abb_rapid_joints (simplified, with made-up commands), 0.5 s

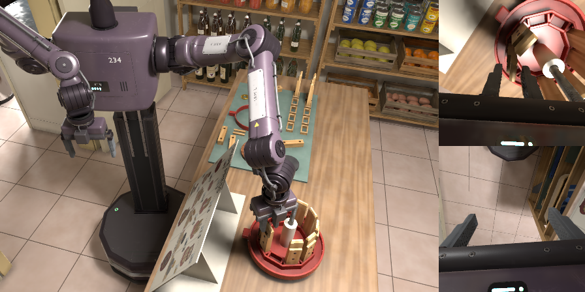R joints 153 13 -126 131 -37 36 -154, 322 -35 1097, 0 0 -100, 0 100 0, 110. L joints -50 134 19 77 -56 34 134, 527 476 1014, 0 0 -100, -33 94 0, 29. Torso joints 782. Base. Camera 1079 306 1856, -72 3 -70, 3 100 2
T_ROB_R: MoveAbsJ [152.6,12.7,-125.6,130.6,-37.1,35.8,-154.4], v10, fine, tool0;
T_ROB_R: g_MoveTo 110.0;
T_ROB_L: MoveAbsJ [-49.6,134.2,18.7,77.2,-56.1,34.1,134.1], v10, fine, tool0;
T_ROB_L: g_MoveTo 28.9;
Set_torso [782.0];
Set_base [0.0,0.0,0.0];

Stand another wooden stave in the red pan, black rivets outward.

T_ROB_R: MoveAbsJ [152.7,12.6,-125.4,130.6,-37.1,35.9,-154.3], v10, fine, tool0;
T_ROB_L: MoveAbsJ [-29.5,125.9,5.7,88.8,-61.2,31.0,123.3], v200, fine, tool0;
Set_base [-0.1,0.0,0.0];
